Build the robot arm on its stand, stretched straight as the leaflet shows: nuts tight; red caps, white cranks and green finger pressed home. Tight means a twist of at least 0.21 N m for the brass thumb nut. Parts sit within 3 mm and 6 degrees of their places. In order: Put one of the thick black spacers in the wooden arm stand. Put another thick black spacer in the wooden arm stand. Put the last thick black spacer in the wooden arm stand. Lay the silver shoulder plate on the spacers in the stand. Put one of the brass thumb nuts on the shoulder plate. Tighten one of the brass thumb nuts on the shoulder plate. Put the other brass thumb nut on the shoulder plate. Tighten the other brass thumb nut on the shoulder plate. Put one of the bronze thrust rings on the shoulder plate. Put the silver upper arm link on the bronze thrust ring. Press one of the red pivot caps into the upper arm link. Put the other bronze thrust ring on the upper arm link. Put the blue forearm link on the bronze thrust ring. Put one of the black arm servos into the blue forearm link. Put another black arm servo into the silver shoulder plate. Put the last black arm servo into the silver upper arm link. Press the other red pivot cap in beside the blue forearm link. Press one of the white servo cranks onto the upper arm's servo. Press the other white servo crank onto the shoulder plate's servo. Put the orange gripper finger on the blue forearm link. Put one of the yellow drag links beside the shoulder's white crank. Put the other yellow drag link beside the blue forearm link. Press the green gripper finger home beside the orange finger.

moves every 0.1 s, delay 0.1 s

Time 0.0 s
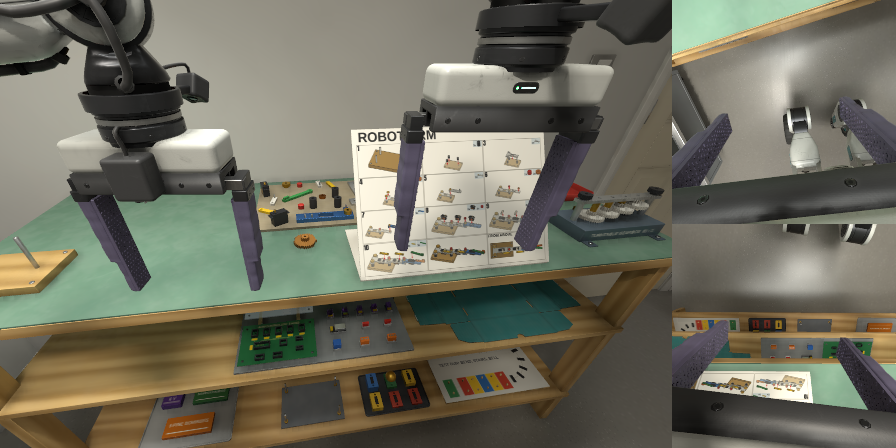C532 R534547315500600500400500499128e595493273 L458560311500600500600500502128e394506273 E500532

hold
E510498
E535494
E568488
E598483
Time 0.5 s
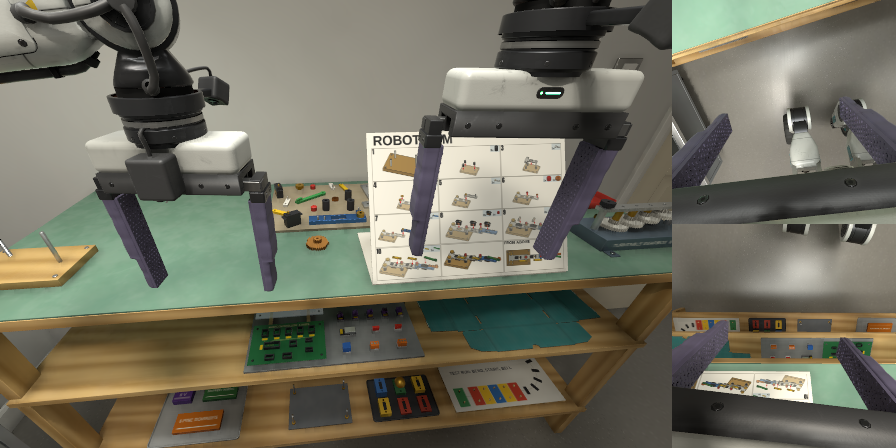C531 R541547312500600500400500507128e599494265 L464561315500600500600500494128e398506281 E504531

E614481
E612481
E593484
E559490
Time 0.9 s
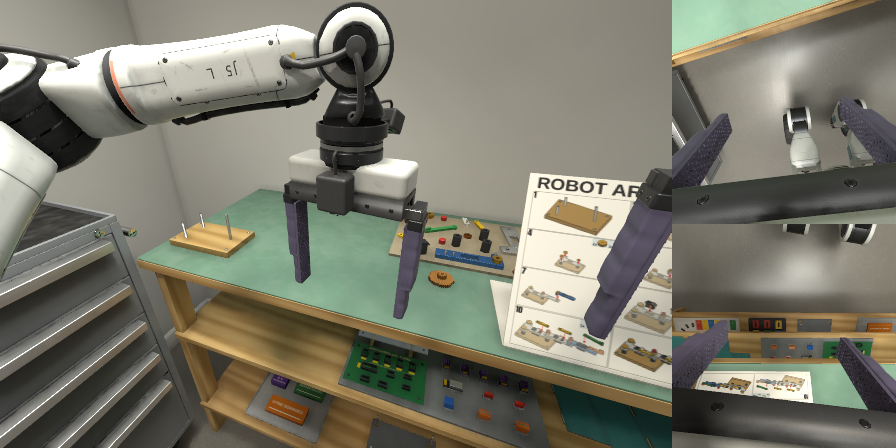C526 R575549283500600500414500551128e605495216 L508563321500600500586500449128e434508321 E531526

hold
hold
hold
hold
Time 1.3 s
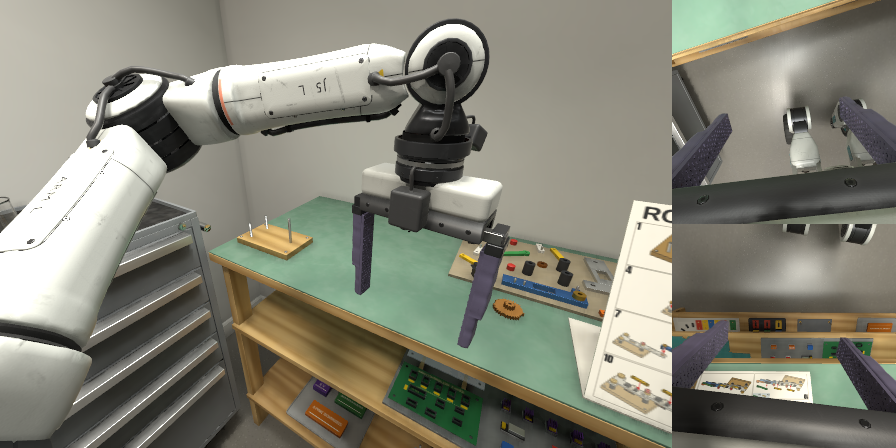C525 R582550272500600500422500563128e602496200 L521563318500600500578500437128e448508330 E540525

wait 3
R500497500e500497500 L500497500e500497500
R500491500e500491500 L500491500e500491500
R500484500e500484500 L500484500e500484500
R500479500e500480500 L500479500e500480500
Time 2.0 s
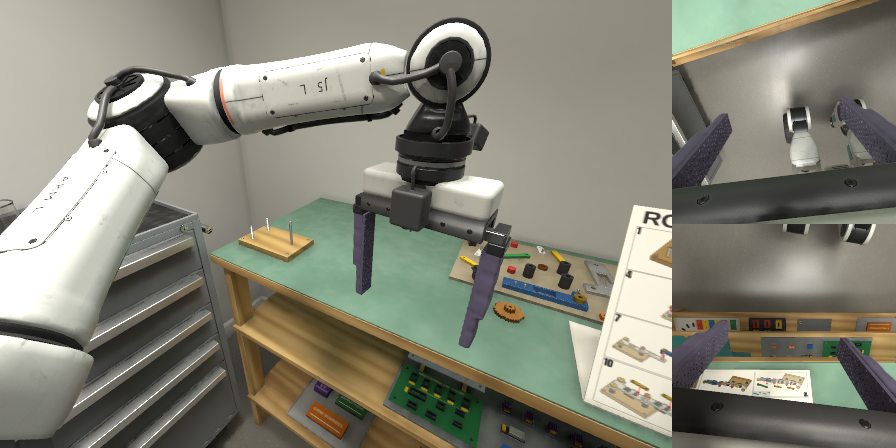C525 R582550272500600500422500563128e602497200 L522563318500600500578500437128e448509330 E540525

R500475500e499478500 L500475500e501478499
R500475500e499479500 L500475500e501478499
R500478500e500480500 L500478500e500479500
R500481500e500480500 L500480500e500480500
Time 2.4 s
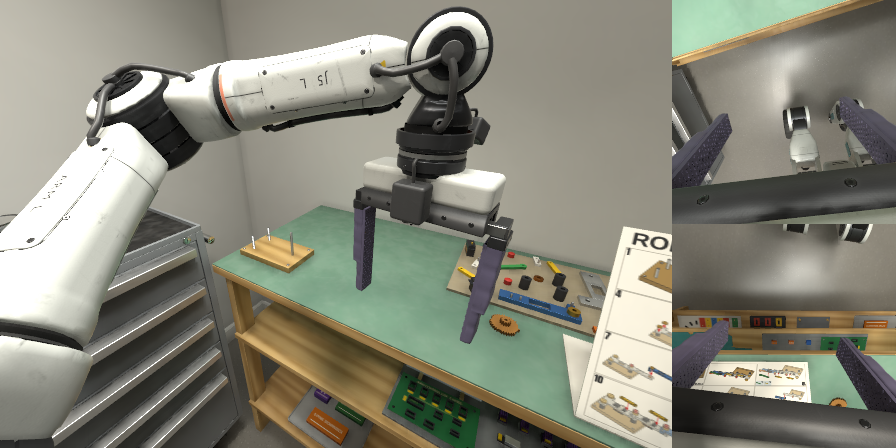C525 R582548272500600500422500563128e602497200 L522561319500600500578500437128e449509329 E540525

R500481500e500480500 L500481500e500480500
R499480500e500480500 L500480500e500480500
R500480500e500480500 L500480500e500480500
R500481500e500480500 L500481500e500481500
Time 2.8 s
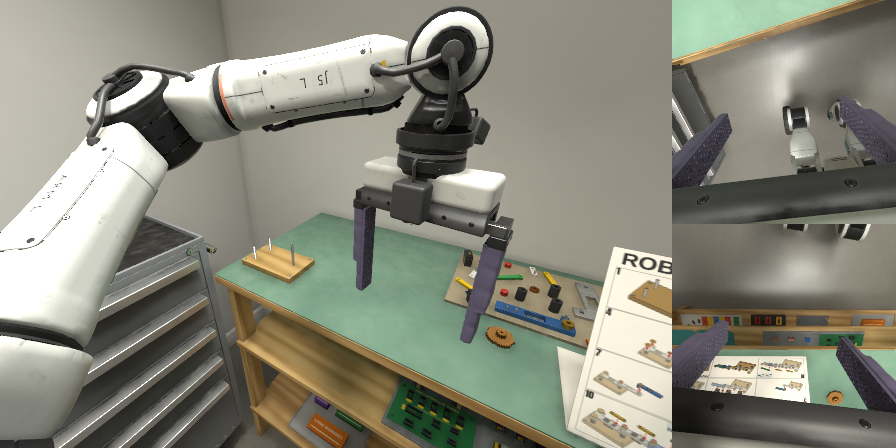C525 R582548272500600500422500563128e602497201 L522561319500600500578500437128e449509329 E540525

R500480500e500480500 L500481500e500480500
R500480500e500480500 L500481500e500480500
R500481500e500480500 L500481500e500481500
R500482500e501481500 L500482500e500481500
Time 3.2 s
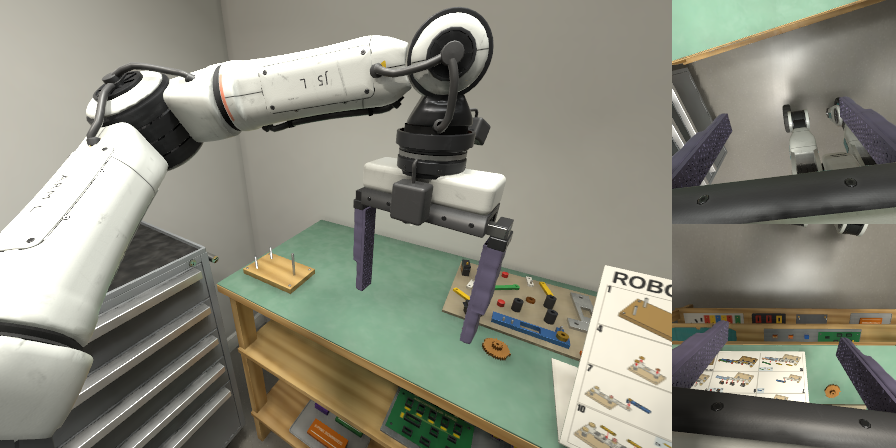C525 R582548272500600500423500563128e602497201 L522561319500600500578500437128e449509329 E540525

R500485500e502481500 L500485500e499482501
R500491500e502486499 L500490500e499487501
hold
L500500500
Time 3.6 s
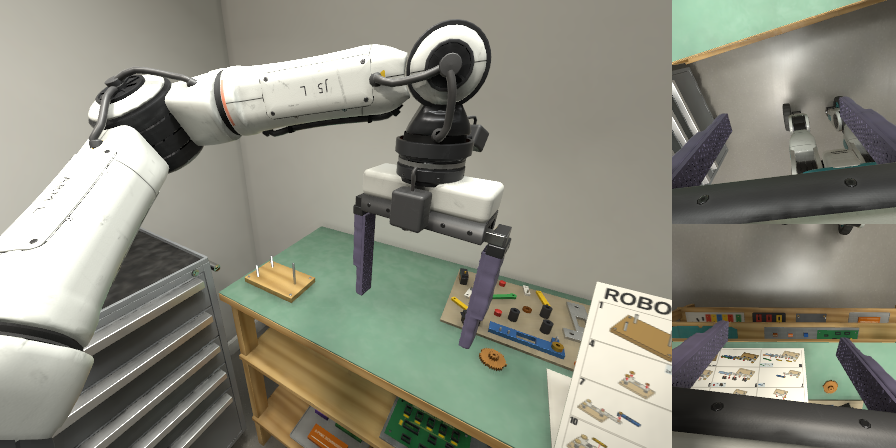C525 R582550272500600500422500563128e602496200 L522563319500600500578500437128e448509330 E540525

hold
R500499500
hold
B503500500
B513500500
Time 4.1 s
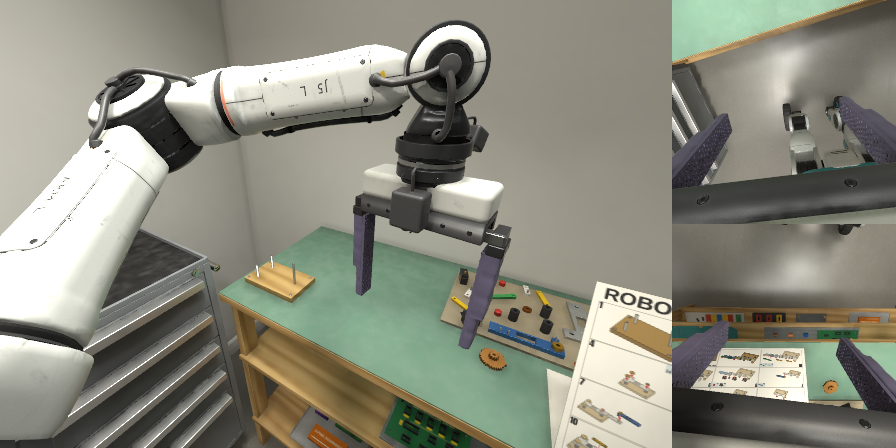C525 R582550272500600500422500563128e602496200 L522563318500600500578500437128e448509330 E540525

B529500500
B543500500
B549500500
B548500500
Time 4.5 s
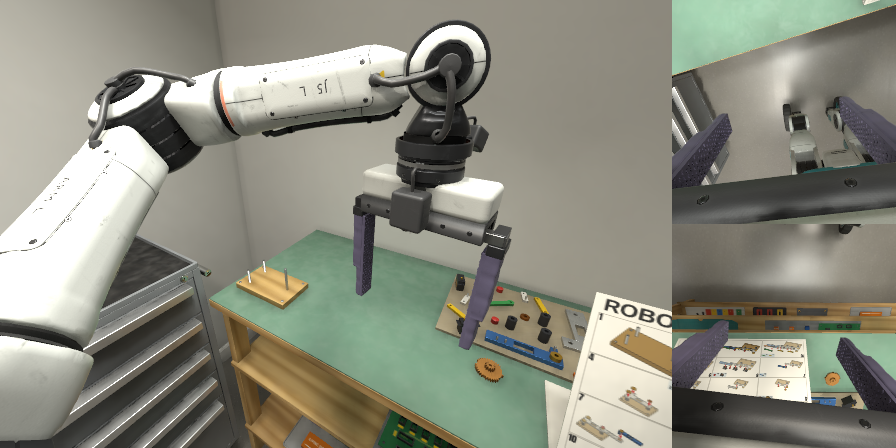C525 R582550272500600500422500563128e603496201 L522563319500600500578500437128e449509330 E540525

B539500500
B525500500
hold
B500500504
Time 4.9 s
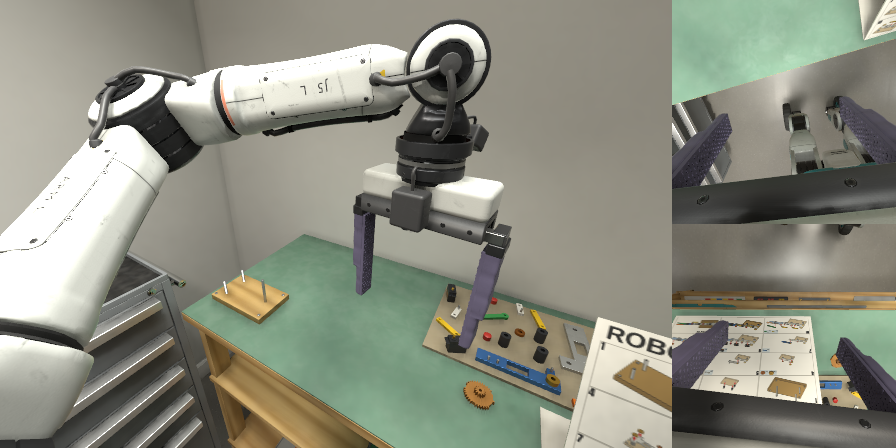C525 R582550271500600500422500563128e602496200 L521563318500600500578500437128e448508329 E540525

B499500510
B502500517
B504500523
B505500529
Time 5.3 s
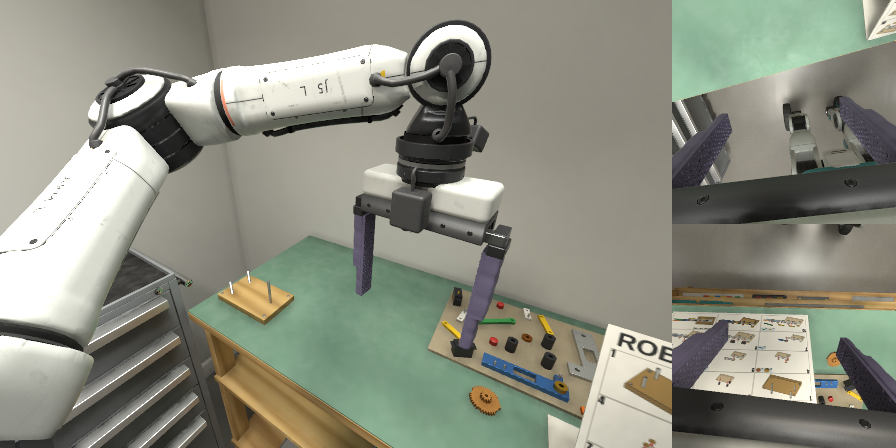C525 R582550272500600500422500563128e602496201 L522563318500600500578500437128e449509330 E540525

B506500534
L499500500 B507500540
R500500501 B508500546
L499500501 B508501551
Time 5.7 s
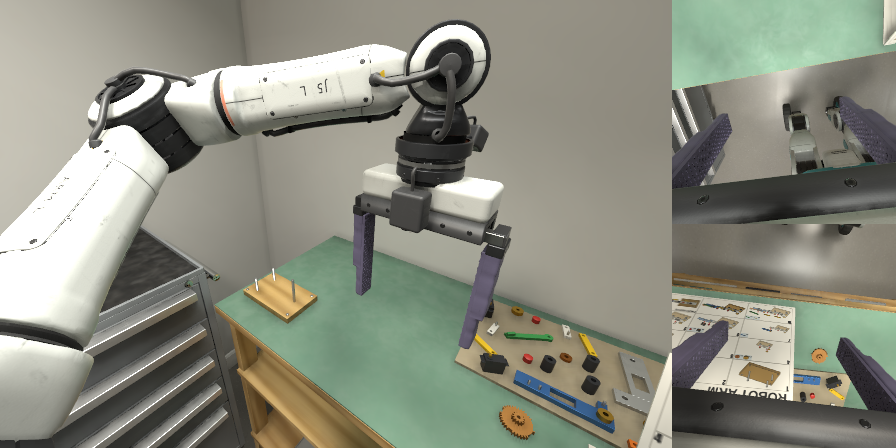C525 R582550272500600500422500563128e602496201 L522563319500600500578500437128e448509330 E540525

R499500501 B509501555
B509501560
B510500565
B511500569
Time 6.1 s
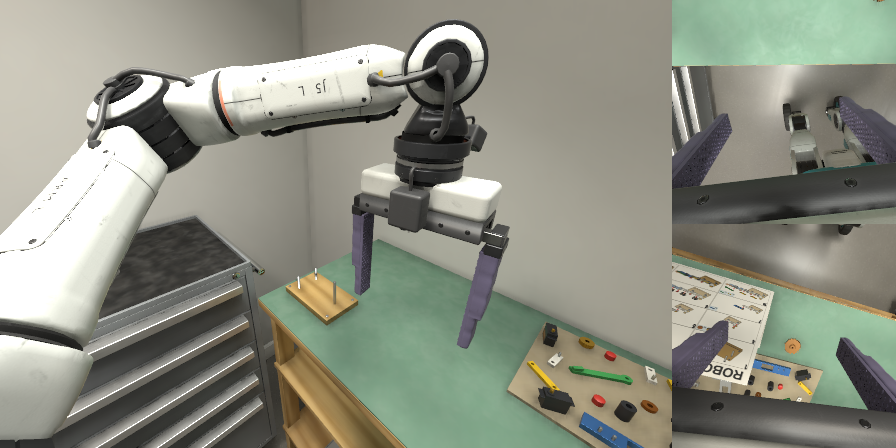C525 R582550272500600500422500563128e602496201 L521563319500600500578500437128e448509330 E540525

B511501572
B512501575
B512501577
B512501580
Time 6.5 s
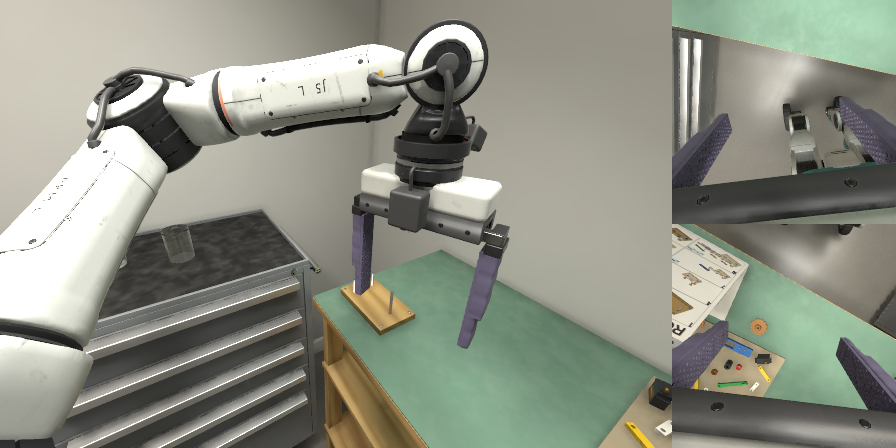C525 R582550272500600500422500563128e602496201 L521563319500600500578500437128e448509330 E540525

R500500500 B513501582
L499500500 B513501583
B513501583
B513501584
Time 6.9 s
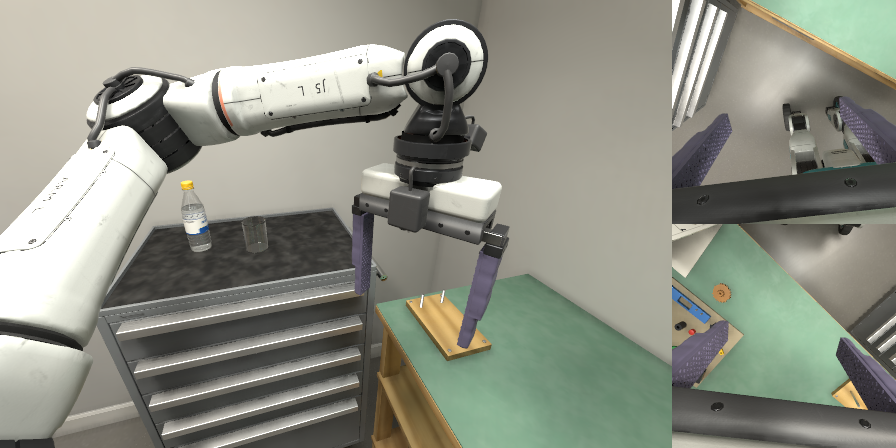C525 R582550272500600500422500563128e602496201 L521563319500600500578500437128e448509330 E540525

B513501584
B513501583
B513501582
B513501581
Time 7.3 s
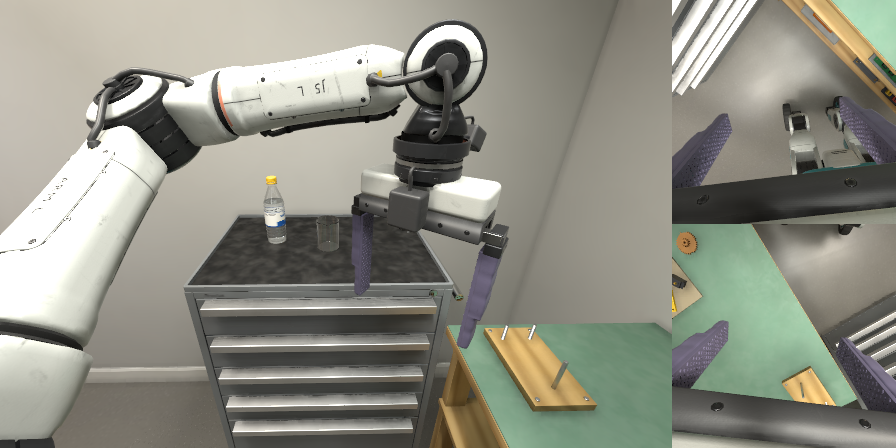C525 R582550272500600500422500563128e602496201 L521563319500600500578500437128e448509330 E540525

B512501579
B512501576
B512500573
B511500570
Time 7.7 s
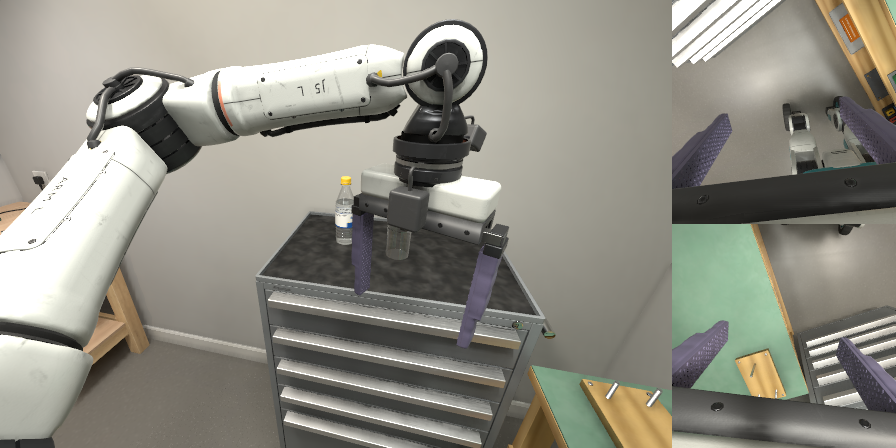C525 R582550272500600500422500563128e602496201 L521563319500600500578500437128e448509330 E540525

B510501567
B510501563
B509501558
L501500500 B508500553
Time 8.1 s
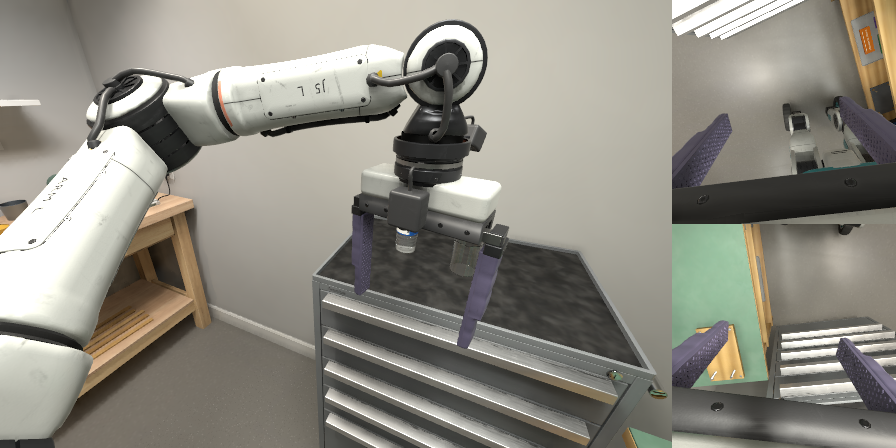C525 R582550272500600500422500563128e602496201 L521563319500600500578500437128e448509330 E540525

B507500548
B507500543
B506500537
B505500531
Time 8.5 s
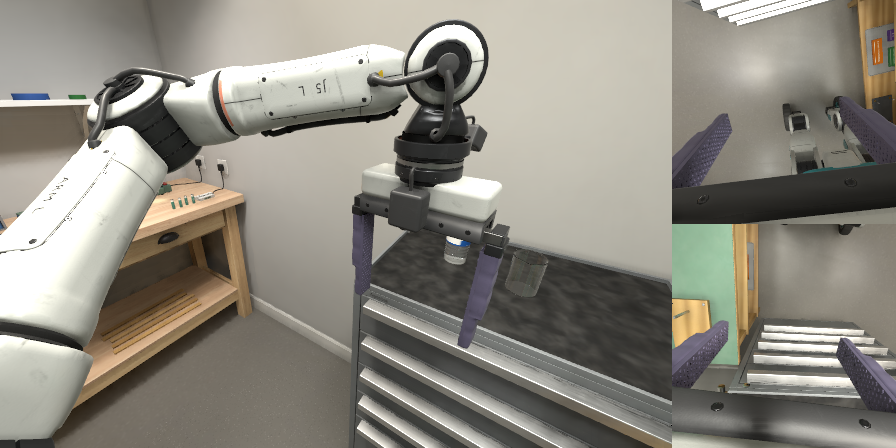C525 R582550272500600500422500563128e602496201 L521563319500600500578500437128e448509330 E540525

R501500499 B504500525
B503500520
L501500500 B502500514
R500500499 B501500507
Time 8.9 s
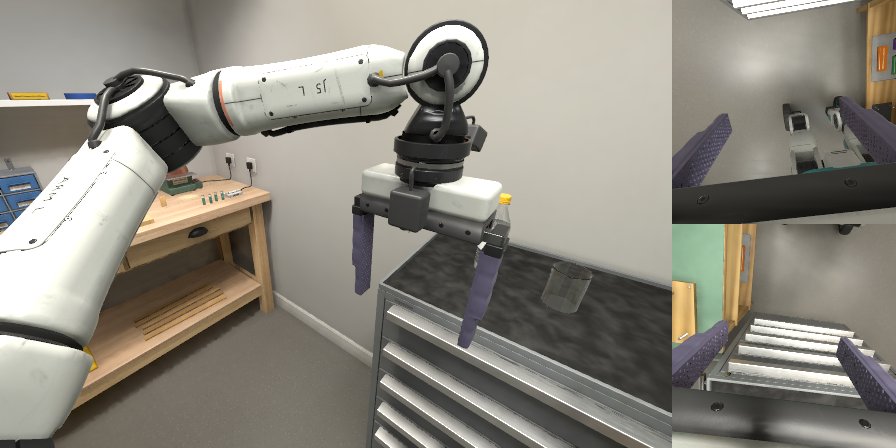C525 R582550272500600500422500563128e602496201 L521563319500600500578500437128e448509330 E540525

L501500499
hold
hold
hold
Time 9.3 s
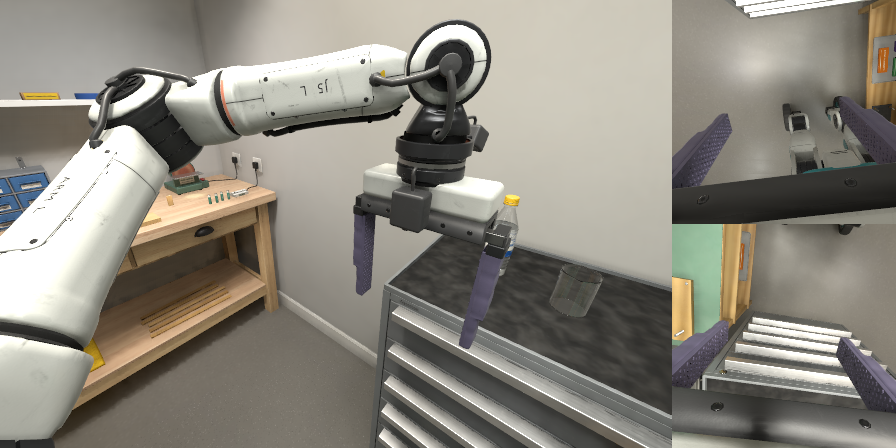C525 R582550272500600500422500563128e602496200 L522563318500600500578500437128e448509330 E540525

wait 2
R498500501500499501500
R495501503500499502500
R493502504500498504500
R490502505500497505500
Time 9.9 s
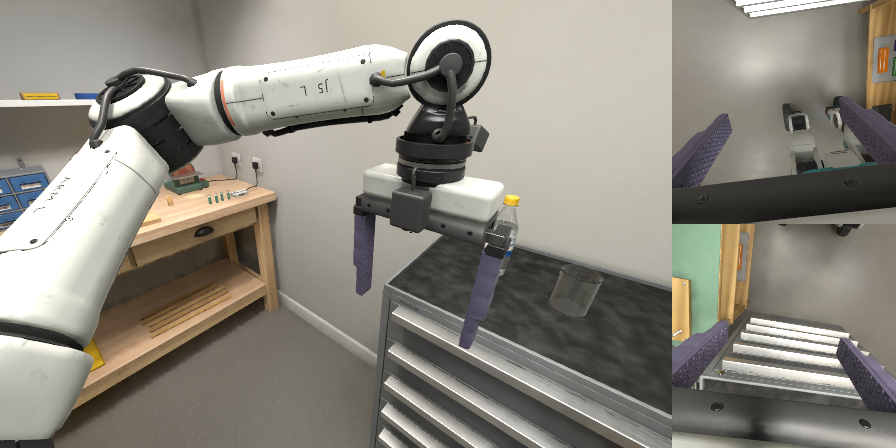C525 R581550272498600500422499562128e602496201 L522563318500600500578500437128e448509330 E540525

R488501506500497506500
R486501507500496508500
R483502508500495509500
R481502509500495510500
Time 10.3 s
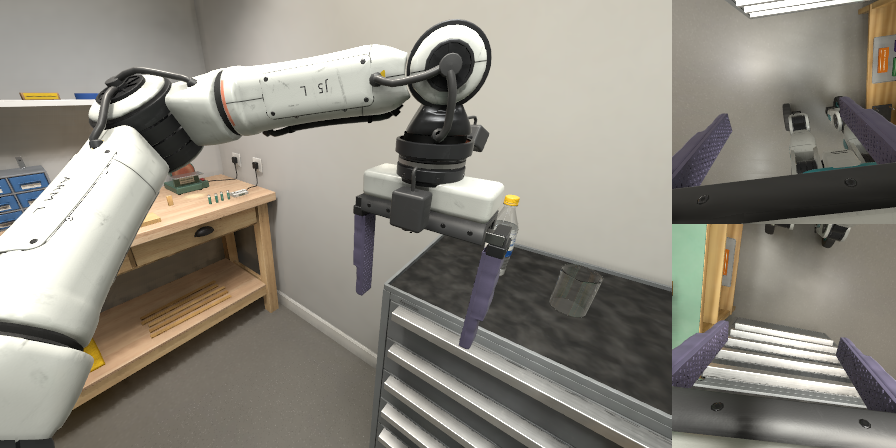C525 R576551275489599499419491558128e603498204 L522563318500600500578500437128e449509330 E540525

R479500510501494512500
R477499511501494513500e506515513
R475499511501494514500e506517515
R474497512501493516500
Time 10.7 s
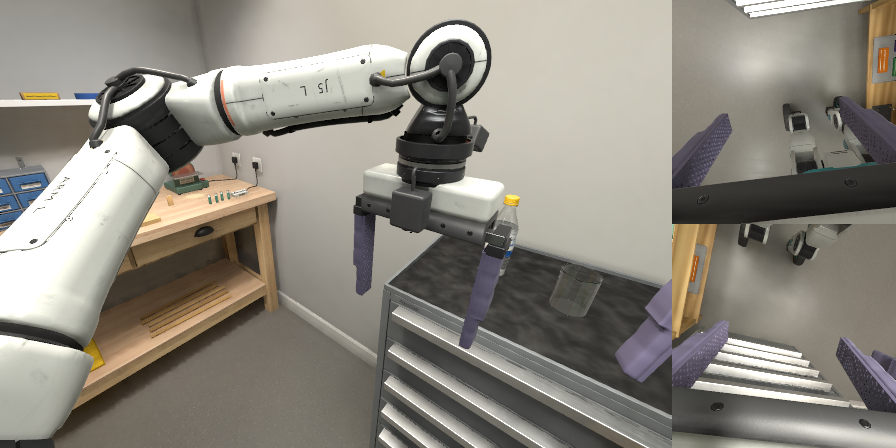C525 R567551279472596498417477551128e605503209 L522563318500600500578500437128e448509330 E540525

R473494513502493518500
R472492513503493520500
R472490513503493521500
R473487513503493522500e504527517
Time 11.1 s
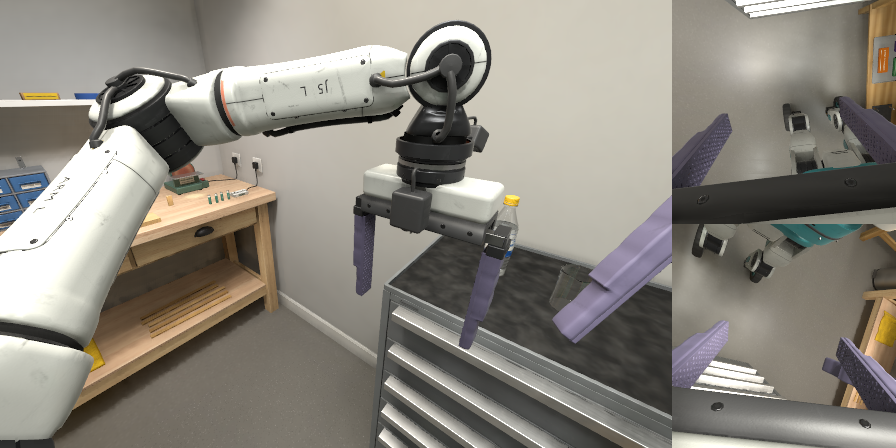C525 R555549284448585496421454541128e606511216 L522563318500600500578500437128e448509330 E540525

R475484514504494524500
R478481515504495526500
R481478515505495528500
R485475516506496529500
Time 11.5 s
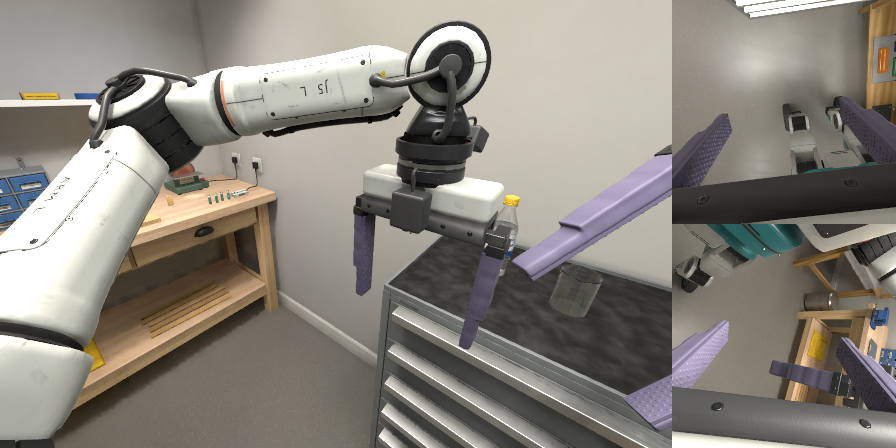C525 R544542290422562493440427532128e607523224 L522563318500600500578500437128e448509330 E540525

R492473517506498531500
R500472518506500532500e498540513
R510472520506502533500e496544512
R519474521507504535500e494544511
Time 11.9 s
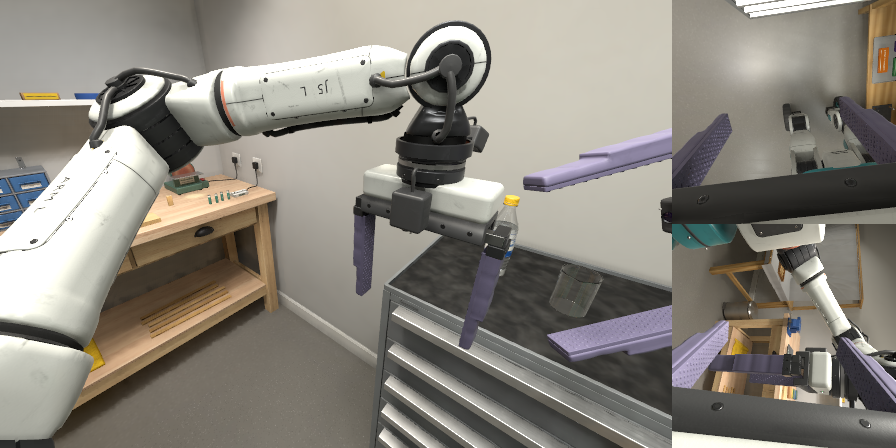C525 R540530297402521494478405522128e607538230 L522563318500600500578500437128e448509330 E540525

R529478522507506537500
R541483523506508538500
R552491522505510538500
R557497516503510540500
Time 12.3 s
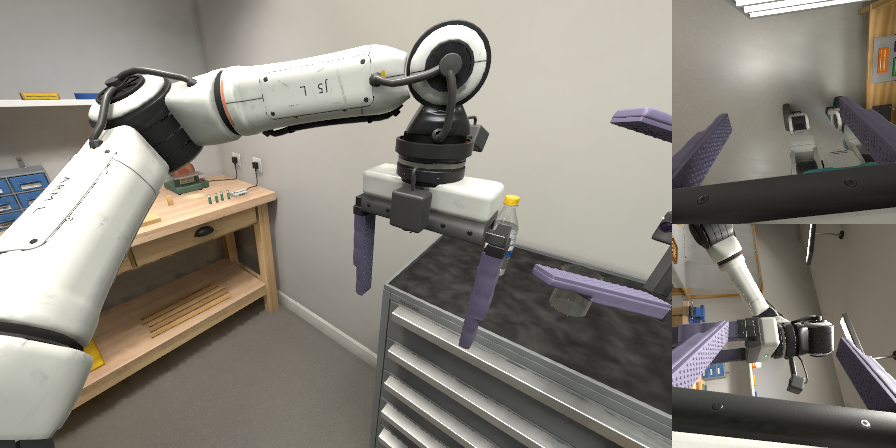C525 R553520307406467501533406513128e603557234 L522563318500600500578500437128e448509330 E540525

R547489496502498543500
R517468463504474537500
R488452437508455524500e481516510
R479451425512447513500e485505512
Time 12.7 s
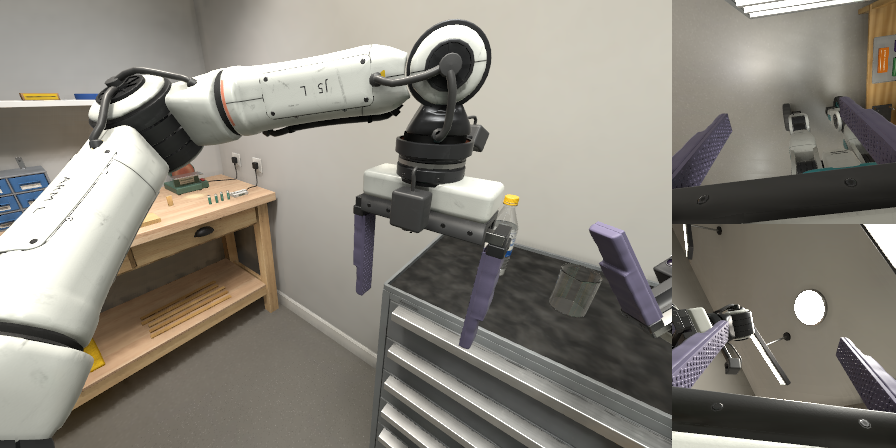C525 R570513305441420494579441517128e594575235 L522563318500600500578500437128e448509330 E540525

R485460421515444507500e485501513
R495470422517444504500e485500513
R505480425520444500500e484500513
R513490430523444498500e483500513
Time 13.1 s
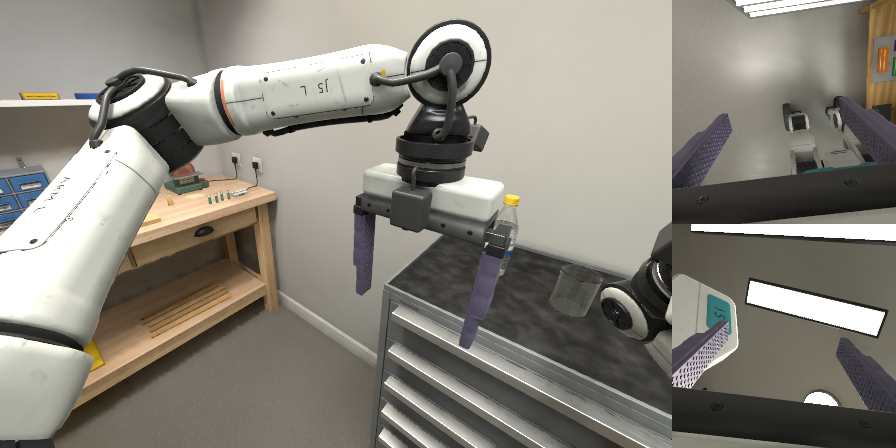C525 R566496272480419444554444562128e588577240 L522563318500600500578500437128e448509330 E540525

R519498437526445495500e484499512
R519505443530447491500e484498512
R511510443535453483500e485497511
R496512438540463473500e487496510
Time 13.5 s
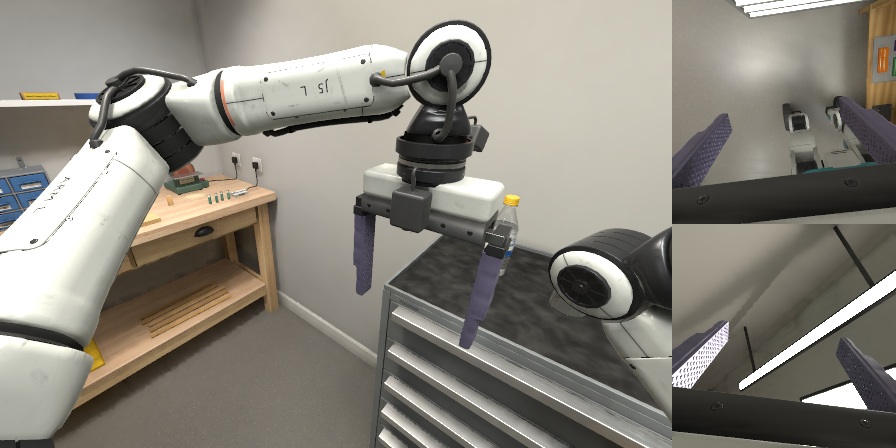C525 R574494245533445424497418558128e581577245 L522563318500600500578500437128e448509330 E540525

R484515431545476466500e491494509
R481521425549487463500e495489508
R490524423552497465500e503478508
R504522428551505473500e513464507
